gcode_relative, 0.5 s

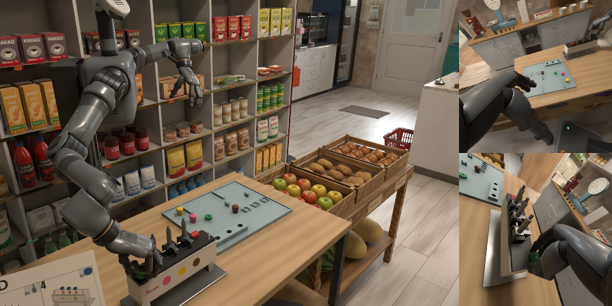R 166 -782 996, 0 0 -100, 100 -2 0, 19, tips 16 29 123, 25 65 124, 6 64 124, -13 40 64. L 320 -35 1220, -36 -12 -92, -69 69 19, 96, tips 17 13 122, 29 -106 123, 6 -107 125, -18 -107 121. Base. Camera 260 -1512 1616, 16 90 -40, 99 -17 0

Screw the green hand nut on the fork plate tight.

T1 G91 G1 X-0.6 Y0.1 Z-1.0 A0.2 B0.4 C-41.1 S4.4
T1 M100 (thumb) 0.4 1.1 -0.3
T1 M100 (index) -0.1 -2.1 -0.5
T1 M100 (middle) 0.0 -1.0 -0.3
T1 M100 (ring) -0.1 0.1 -4.4
